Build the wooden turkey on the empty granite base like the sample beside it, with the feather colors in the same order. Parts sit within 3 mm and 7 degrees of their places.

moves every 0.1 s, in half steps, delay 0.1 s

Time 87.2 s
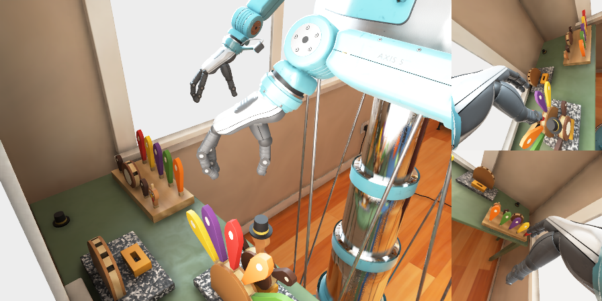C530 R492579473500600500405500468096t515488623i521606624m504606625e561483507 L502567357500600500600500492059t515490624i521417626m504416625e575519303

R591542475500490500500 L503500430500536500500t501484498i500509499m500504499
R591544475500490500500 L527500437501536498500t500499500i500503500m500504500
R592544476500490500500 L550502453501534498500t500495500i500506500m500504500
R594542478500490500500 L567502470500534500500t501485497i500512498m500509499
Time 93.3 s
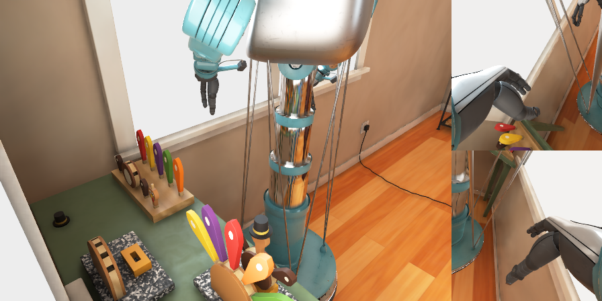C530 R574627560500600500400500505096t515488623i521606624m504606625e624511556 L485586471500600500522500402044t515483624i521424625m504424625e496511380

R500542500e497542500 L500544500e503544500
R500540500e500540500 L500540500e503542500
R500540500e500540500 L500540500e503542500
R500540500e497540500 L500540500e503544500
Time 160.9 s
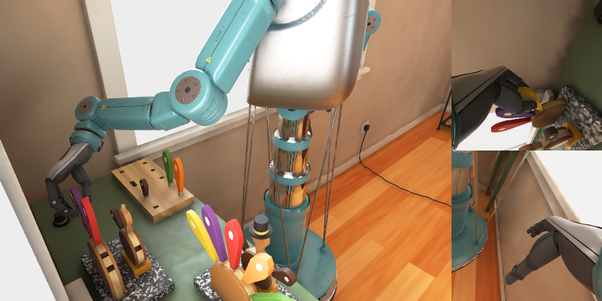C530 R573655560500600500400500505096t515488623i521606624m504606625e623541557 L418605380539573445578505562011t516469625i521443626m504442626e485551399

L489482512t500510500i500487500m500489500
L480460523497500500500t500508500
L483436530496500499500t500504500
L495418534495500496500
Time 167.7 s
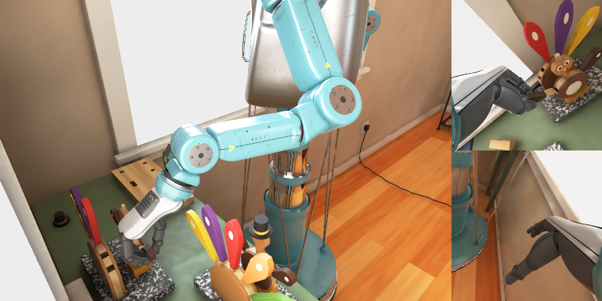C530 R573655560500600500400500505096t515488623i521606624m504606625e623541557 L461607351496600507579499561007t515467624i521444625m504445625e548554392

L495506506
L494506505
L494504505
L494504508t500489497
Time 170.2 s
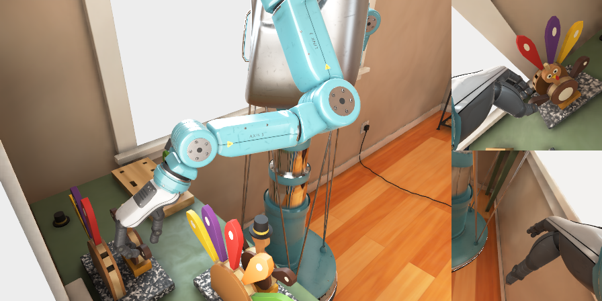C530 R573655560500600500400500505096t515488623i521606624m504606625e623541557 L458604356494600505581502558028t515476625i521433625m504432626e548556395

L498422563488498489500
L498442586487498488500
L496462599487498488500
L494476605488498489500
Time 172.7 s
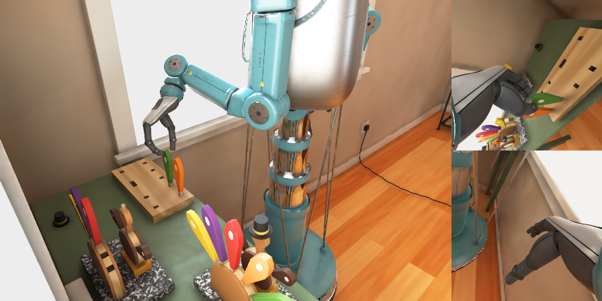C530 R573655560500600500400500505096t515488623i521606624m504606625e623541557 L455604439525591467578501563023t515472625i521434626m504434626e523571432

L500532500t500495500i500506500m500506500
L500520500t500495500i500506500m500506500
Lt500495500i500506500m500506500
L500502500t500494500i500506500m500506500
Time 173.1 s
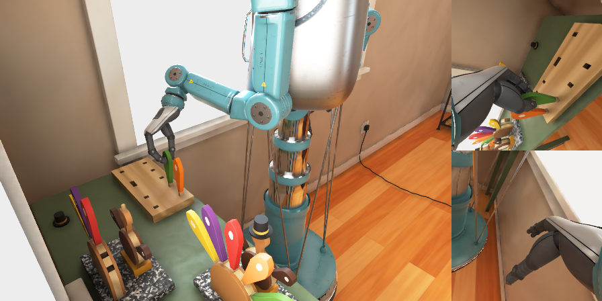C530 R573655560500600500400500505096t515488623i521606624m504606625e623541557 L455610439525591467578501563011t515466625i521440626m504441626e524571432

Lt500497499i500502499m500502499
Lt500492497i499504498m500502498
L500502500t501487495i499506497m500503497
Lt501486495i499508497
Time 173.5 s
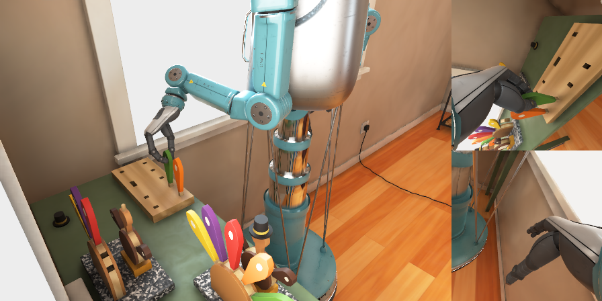C530 R573655560500600500400500505096t515488623i521606624m504606625e623541557 L455610439525591468578501563008t515465625i521442626m504442626e524571432

L500498500t501488496m501505498
L500492500
L500482500
L500464500
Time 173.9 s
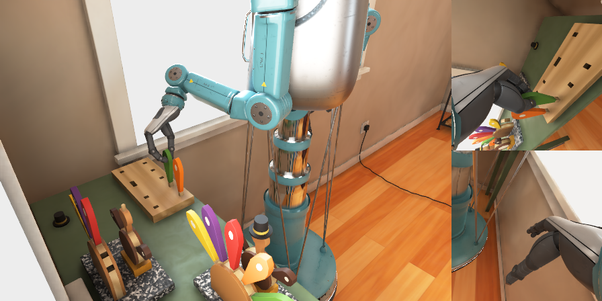C530 R573655560500600500400500505096t515488623i521606624m504606625e623541557 L455609439525591468578501563007t515464624i521442625m504442626e524571432

L497446498e484500495
L487428480500500497500
L477420463502500494500
L474434448506500485500e464498515
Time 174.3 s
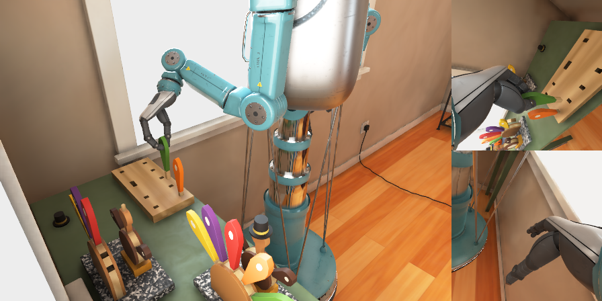C530 R574655560500600500400500505096t515488623i521606624m504606625e623541557 L453596437526591468578500563007t515464624i521442625m504442626e521571431

L477454438509502474500e467496541
L483466430514502471500e462494551
L486470425517500470500e452490551
L490470420519498474500e439484549
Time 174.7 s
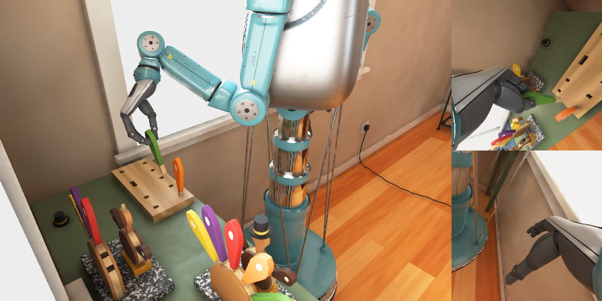C530 R573655560500600500400500505096t515488623i521606624m504606625e623541557 L449586423542588476576480561007t515464624i521442625m504442626e513570437

L494468418524498478500e427476545
L499466414528498483500e415466537
L501464411528496489500e403456523
L501462408529494494500e395448504
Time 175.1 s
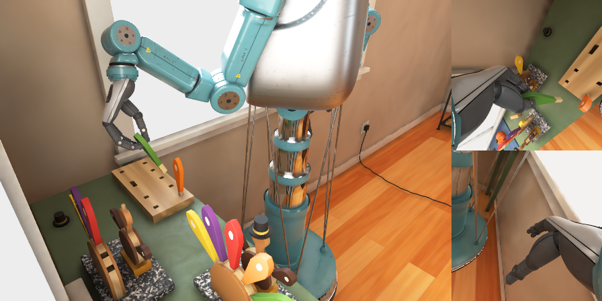C530 R573655560500600500400500505096t515488623i521606624m504606625e623541557 L449579406555583494571457557007t515464624i521442625m504442626e497565446

L502458404529492501500e390438483
L504456398528492509500e394432461
L508458396526492515500e404430438
L510464393523490520500e422434420
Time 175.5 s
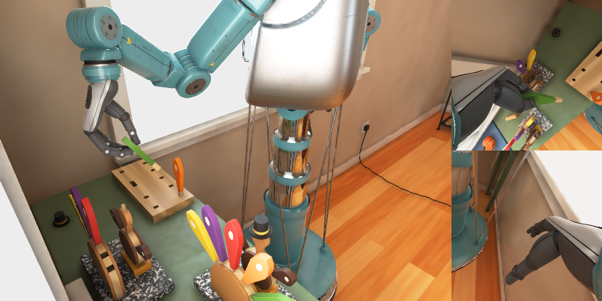C530 R573655560500600500400500505096t515488623i521606624m504606625e623541557 L449570386552584516569447550007t515464624i521442625m504442626e474552443

L514470391519490522500e441434409
L517478390515490524500e464444401
L520490390514490525500
L526506392510490527500
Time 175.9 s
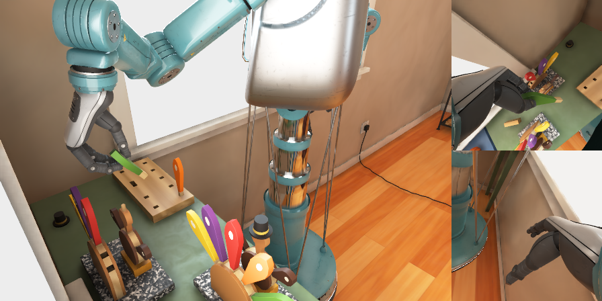C530 R573655560500600500400500505096t515488623i521606624m504606625e623541557 L452565363536587532574452547007t515464624i521442625m504442626e461538424

L529520397507490530500
L529536407506490532500
L528548419503488532500
L523558432501488533500
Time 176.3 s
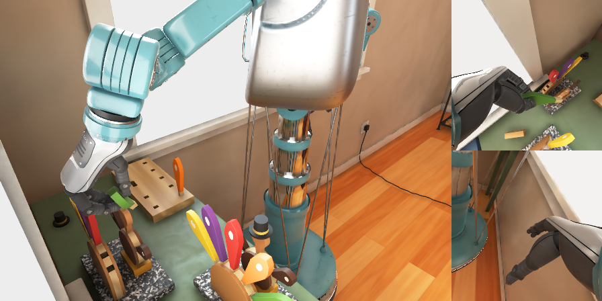C530 R573655560500600500400500505096t515488623i521606624m504606625e623541557 L457570342513590541579466550007t515464624i521442625m504442626e464533403

L521566446498488533500
L514570461495488534500
L509568474495488531500
L504562485494488528500
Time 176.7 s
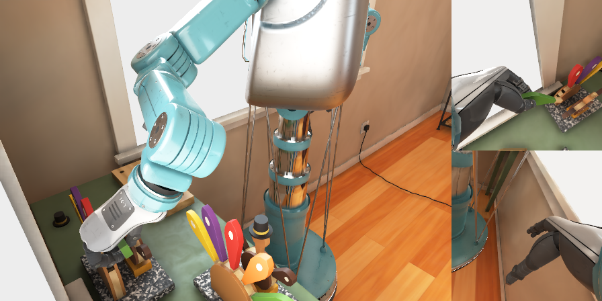C530 R574655560500600500400500505096t515488623i521606624m504606625e623541557 L459584332487591540581487558007t515464624i521442625m504442626e471534393

L498556493494488525500e512512497
L493550502496492519500e509512502
L492542507496496512500e506514505
L496526505
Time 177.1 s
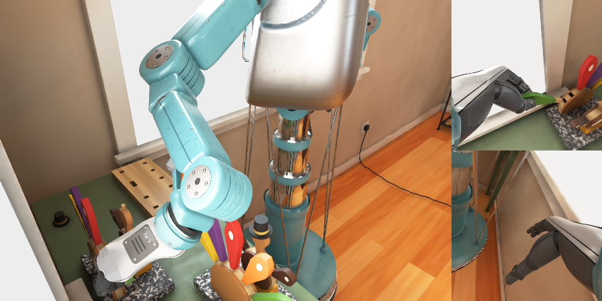C530 R573655560500600500400500505096t515488623i521606624m504606625e623541557 L458596331469588535577502563007t515464624i521442625m504442626e474537391

hold
hold
hold
L500502503502500501500
L499502504502502504500
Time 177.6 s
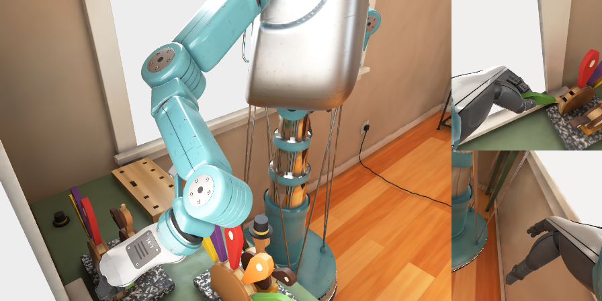C530 R573655560500600500400500505096t515488623i521606624m504606625e623541557 L457598331468588535577503564007t515464624i521442625m504442626e475538392

L499502504
L498502503502502501500
L496504505
L496504505
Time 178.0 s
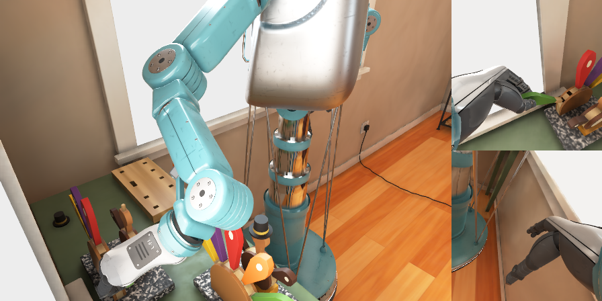C530 R573655560500600500400500505096t515488623i521606624m504606625e623541557 L457598332467587536578504563007t515464624i521442625m504442626e475538392

L495504506
L495504506
L494508508
L490512510
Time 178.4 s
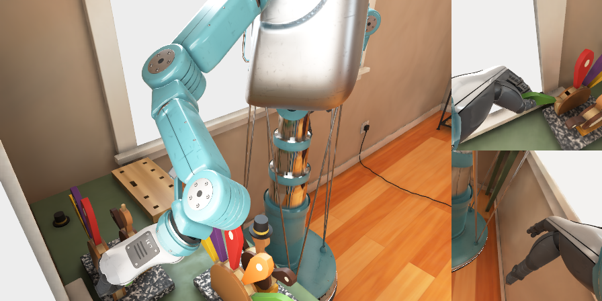C530 R573655560500600500400500505096t515488623i521606624m504606625e623541557 L456600333467587536578504562007t515464624i521442625m504442626e475539393

L488514513
L488512516
L490510513
L494508508
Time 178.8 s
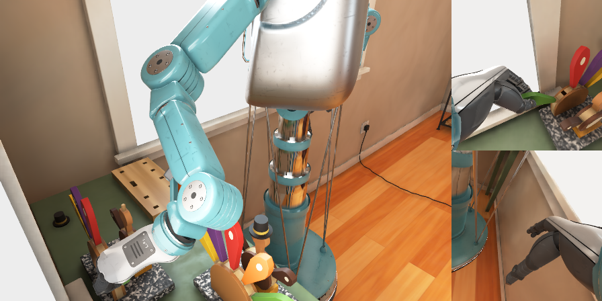C530 R573655560500600500400500505096t515488623i521606624m504606625e623541557 L454602336466587536578504562007t515464624i521442625m504442626e474540395

hold
L499502502
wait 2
Le506512505
Le522536517
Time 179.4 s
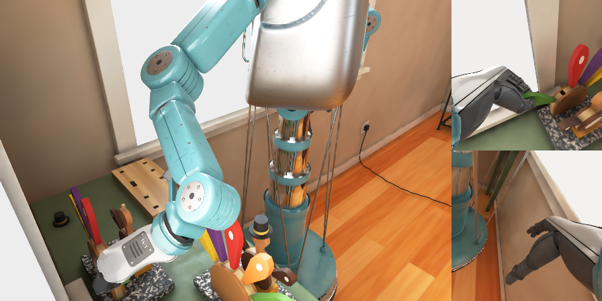C530 R574655560500600500400500505096t515488623i521606624m504606625e623541557 L453603337467587536578504563007t515464624i521442625m504442626e473540396

Le538554526
Le549558524
Le556554522
Le562550517
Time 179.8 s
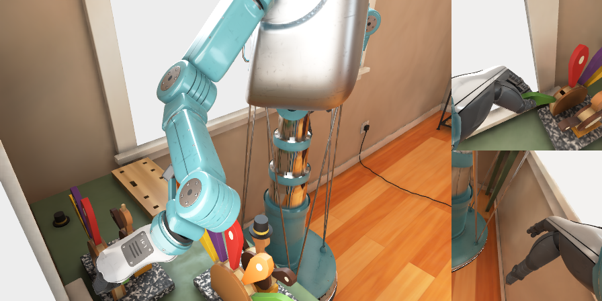C530 R574655560500600500400500505096t515488623i521606624m504606625e623541557 L453603337467587536578503562007t515464624i521442625m504442626e480549400

Le567544510
Le571538505
Le574532501
Le576526494
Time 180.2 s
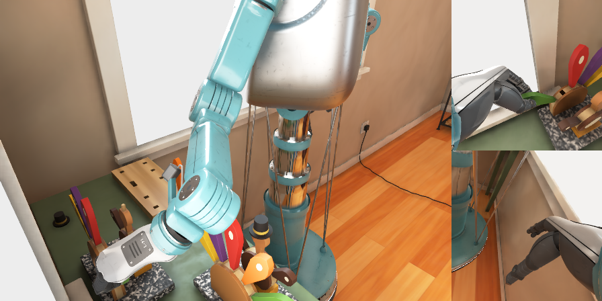C530 R574655560500600500400500505096t515488623i521606624m504606625e623541557 L453603337467587536578503562007t515464624i521442625m504442626e494559403

Le578520488
Le579512484
Le578502478
Le576494474
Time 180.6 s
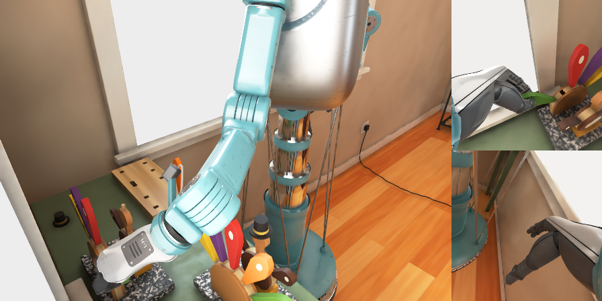C530 R573655560500600500400500505096t515488623i521606624m504606625e623541557 L453603337467587536578503562007t515464624i521442625m504442626e511563400

Lt502490497i500507498m500504499e573488469
L500500500t501495499i500503499m500502499e555486473
Lt500501500i500499500m500499500e531490485
L498500499
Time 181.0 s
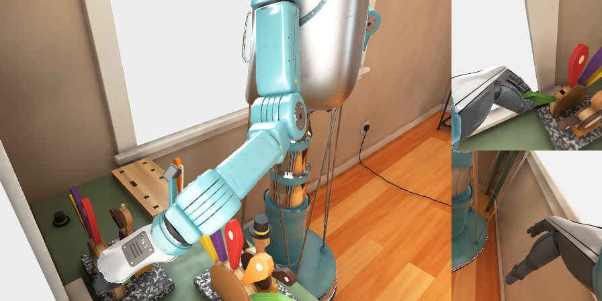C530 R574655560500600500400500505096t515488623i521606624m504606625e623541557 L453603337467587537578503562008t515465624i521442626m504442626e525561394

Lt500502500i500498500m500498500
Lt500502500i500498500m500498500
L501498498t500504500i500496500m500496500
L505482494t500509500i500491500m500491500
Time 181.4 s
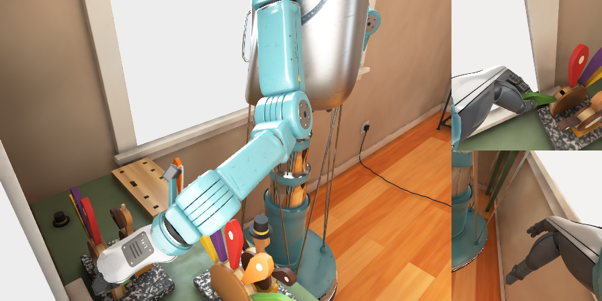C530 R573655560500600500400500505096t515488623i521606624m504606625e623541557 L453603337467587537578504562012t515467625i521440625m504440626e527560393

L508458489t500509500i500491500m500490500
L497434498498500499500
L476416515
L455416537500500497500
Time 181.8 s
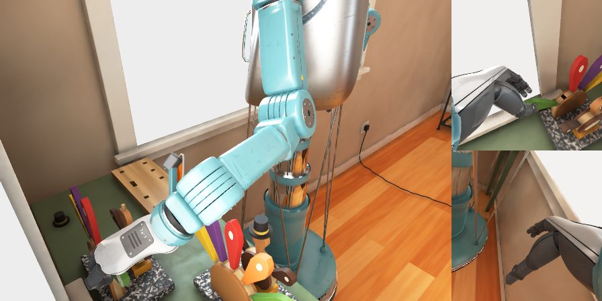C530 R573655560500600500400500505096t515488623i521606624m504606625e623541557 L454595336467587536578504563030t515476625i521431625m504430626e528559392

L442428554500500497500
L435442567498500499500
L436452577498500499500
L441462586500500497500
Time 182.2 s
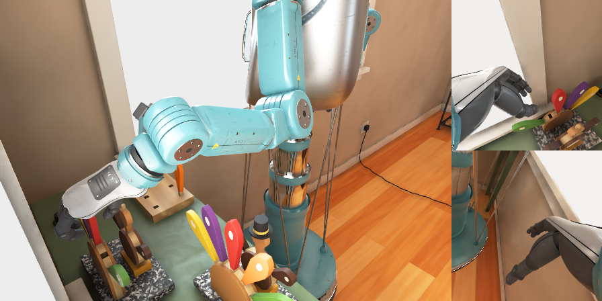C530 R573655560500600500400500505096t515488623i521606624m504606625e623541557 L442579346468588535578503563032t515477625i521430626m504429626e526560392

L446472592
L454482598
L465490604498502499500
L480498607
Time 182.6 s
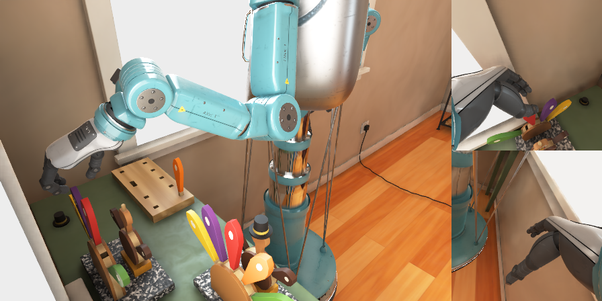C530 R573655560500600500400500505096t515488623i521606624m504606625e623541557 L431573366469589534578502563032t515477625i521430626m504429626e520563398

L493506610500500497500
L510516607e531518545
L524522605498500499500e558506519
L539530599e578494498
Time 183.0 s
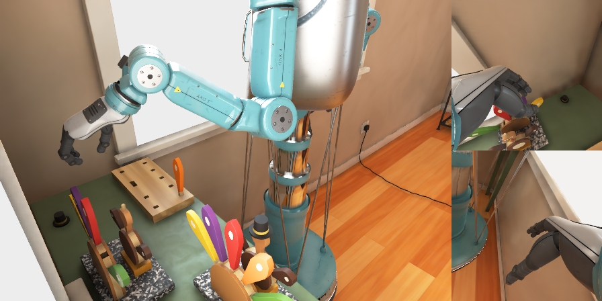C530 R573655560500600500400500505096t515488623i521606624m504606625e623541557 L429574389471590533578502563032t515477625i521430626m504429626e523567408

L549534591500502497500e584486490
L560538584e587478487
L566542579500500497500e588470486
L572546571e585464483
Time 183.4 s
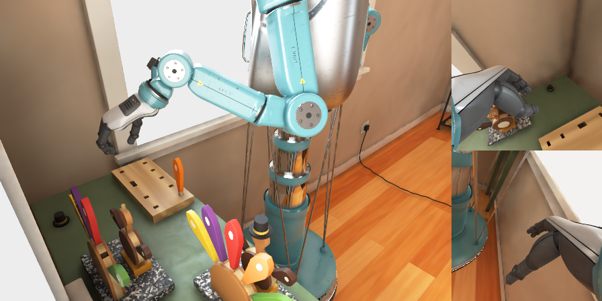C530 R574655560500600500400500505096t515488623i521606624m504606625e623541557 L439581409472591532578502563032t515477625i521430626m504429626e540565407

L575548563e580458482
L574548555500502497500e571456478
L570546547e556456475
L556540532e538464476
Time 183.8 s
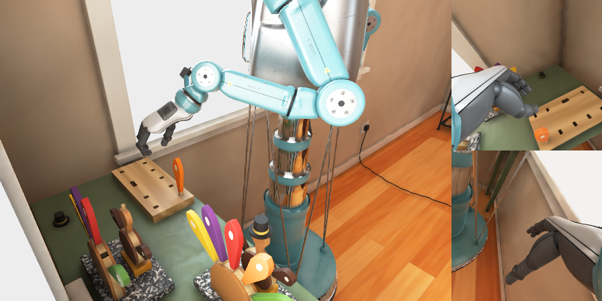C530 R574655560500600500400500505096t515488623i521606624m504606625e623541557 L455591423473591531578501563032t515477625i521430626m504429626e558556404

L537534517501500498500e521474478
L518522509e506486485
hold
L502502501
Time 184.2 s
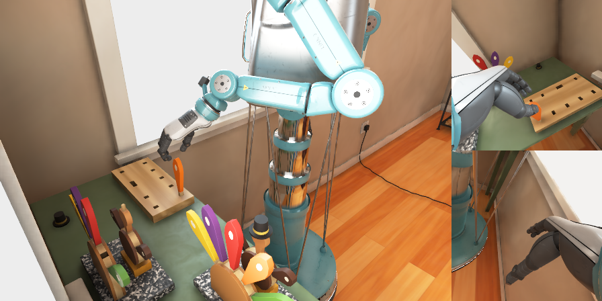C530 R574655560500600500400500505096t515488623i521606624m504606625e623541557 L464598428474591531578501563032t515477625i521430626m504429626e564550400

L500500500
Lt500497500i500502500m500502500
L500512500t500493500i500505500m500506500
L500530500i500505500e494500495
L500542500t500494500i500506500m500506500e488500483
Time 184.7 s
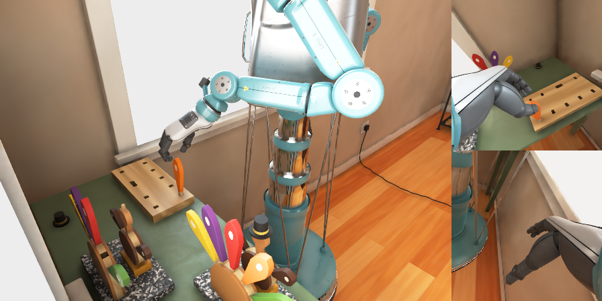C530 R573655560500600500400500505096t515488623i521606624m504606625e623541557 L464599428474591531578500563028t515474625i521432626m504431626e564550400

L498542499t500495500i500506500m500506500e488502489
L500534500t500495500i500506500m500506500
L500524500t500495500i500506500m500506500
L500514500t500495500i500506500m500506500
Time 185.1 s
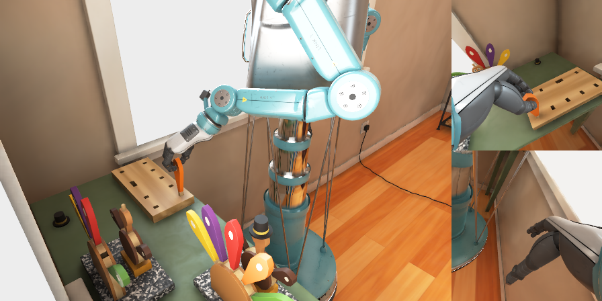C530 R573655560500600500400500505096t515488623i521606624m504606625e623541557 L464607428474591531578500563014t515467625i521439626m504439626e562551399

Lt500499500i500506500m500506500
Lt500496499i500503499m500502499
Lt501490497i500504498m500502498
Lt501484495i499506497
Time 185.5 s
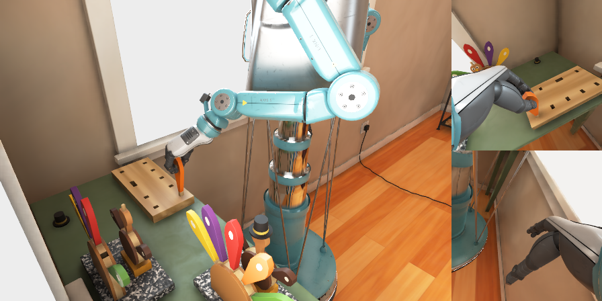C530 R573655560500600500400500505096t515488623i521606624m504606625e623541557 L464609428474591531578501563009t515467625i521443626m504443626e562551399

Lt501486495m500503498
Lt501486496i499509497m500505498
L500494500t501487496m500506498
L500486500
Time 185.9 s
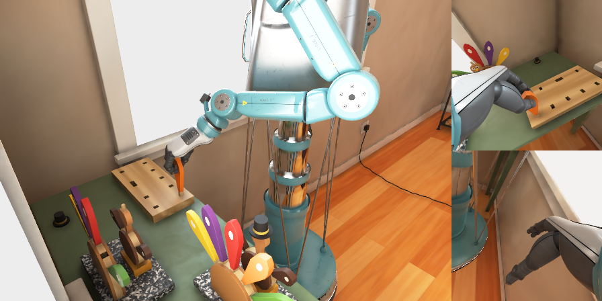C530 R573655560500600500400500505096t515488623i521606624m504606625e623541557 L464609428474591531578500563007t515464624i521442626m504442626e562551399

L502470497
L506454492502500501500
L521448468505500504500
L540450440508500506500e548418446
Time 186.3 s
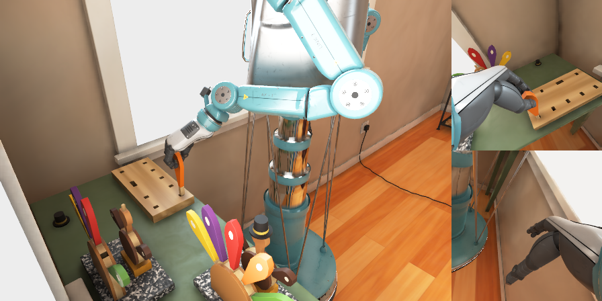C530 R573655560500600500400500505096t515488623i521606624m504606625e623541557 L465603427474591532578500563007t515464625i521442626m504442626e563549397

L543454425510500510500e552398444
L538460426510500510500e545402459
L533466429510500507500e556434512
L525470429508500506500e563476562
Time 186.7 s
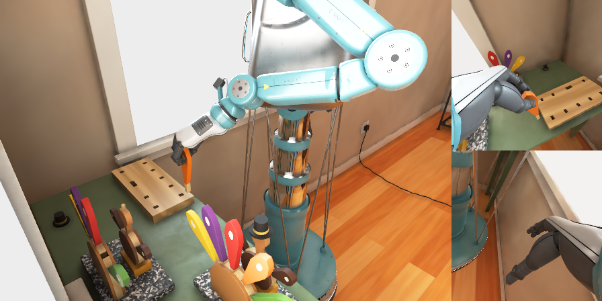C530 R574655560500600500400500505096t515488623i521606624m504606625e623541557 L473593413469587538578501563007t515464625i521442626m504442626e573530387

L522470427507500508500e552498574
L519470424508500509500e532500554
L513470415511500508500e515498524
L509470407511500508500e501496498
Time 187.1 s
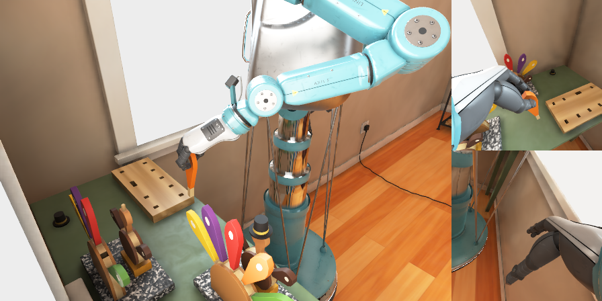C530 R574655560500600500400500505096t515488623i521606624m504606625e623541557 L478586398465583543578501562007t515464625i521442626m504442626e583526398

L501468401512500511500e490498480
L489468397512500511500e474524478
L475474396512500511500e457550478
L464478398512500511500e442554467
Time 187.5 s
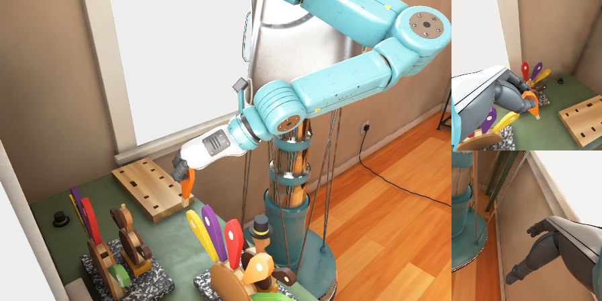C530 R574655560500600500400500505096t515488623i521606624m504606625e623541557 L478579376459577550578501563007t515464625i521442626m504442626e581527395

L453484403512500511500e427552458
L442492410511500508500e417544451
L429502417510500507500e409530445
L422512427508500506500e406518445
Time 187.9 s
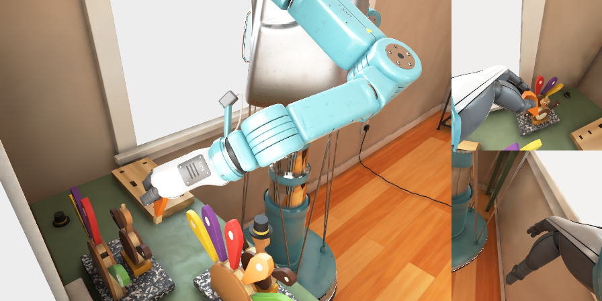C530 R574655560500600500400500505096t515488623i521606624m504606625e623541557 L468575356454568557578501562007t515464625i521442626m504442626e566539387

L421526446
L429534465500498500500
L449536485
L471532499
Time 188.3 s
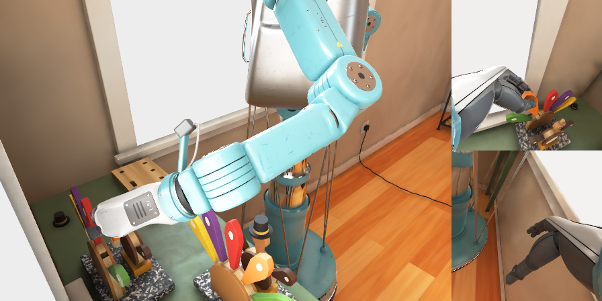C530 R573655560500600500400500505096t515488623i521606624m504606625e623541557 L451580344452564560579501562007t515464625i521442626m504442626e546542377

L488520503
hold
hold
hold
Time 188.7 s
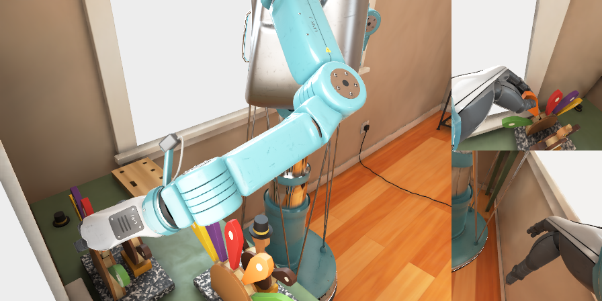C530 R573655560500600500400500505096t515488623i521606624m504606625e623541557 L447584343452565559578501562007t515464625i521442626m504442626e542544377

L502502501502498501500
L500504503
L499504502500496503500
L499504502
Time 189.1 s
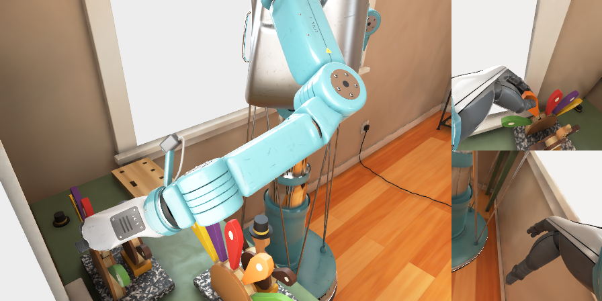C530 R573655560500600500400500505096t515488623i521606624m504606625e623541557 L447584344451564559577501563007t515464625i521442626m504442626e542545378

L498506503502498501500
L498506503
L498508503
L498508503
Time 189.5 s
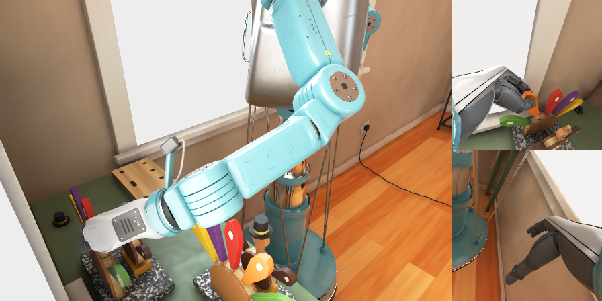C530 R573655560500600500400500505096t515488623i521606624m504606625e623541557 L447586344449563558576502564007t515464625i521442626m504442626e542546379

L496512505
L495516506
L494520508
L494520508
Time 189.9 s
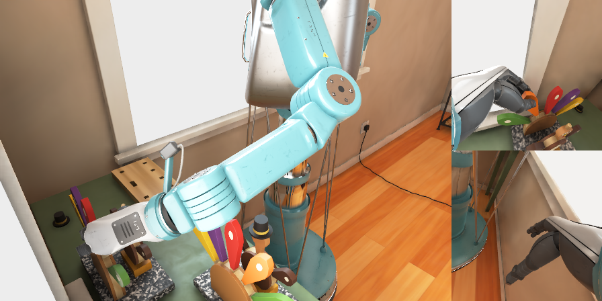C530 R573655560500600500400500505096t515488623i521606624m504606625e623541557 L446589345449563559576502564007t515464625i521442626m504442626e541547380

L495516506
L496512505
L498508503t500487496
hold
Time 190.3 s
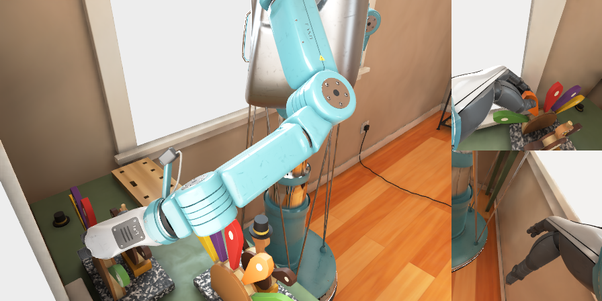C530 R573655560500600500400500505096t515488623i521606624m504606625e623541557 L445592347449563558576502565007t515464625i521442626m504442626e540549381

hold
L500502500t500494498i500505499m500503499
L500500500t501500500i500501500m500501500
Lt500501500i500499500m500499500
Lt500501500i500498500m500498500
Lt500501500i500497500m500497500
L501498498t500502500i500497500m500497500
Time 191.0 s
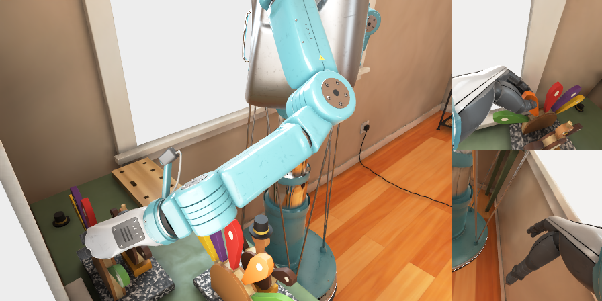C530 R573655560500600500400500505096t515488623i521606624m504606625e623541557 L445592347449563558576502564011t515467625i521441626m504441626e540549381

L509484492t500507499i500492499m500492499
L516464482t500512499i500488499m500488499
L518440483t500514500i500486500m500486500
L518426493i500490500m500490500
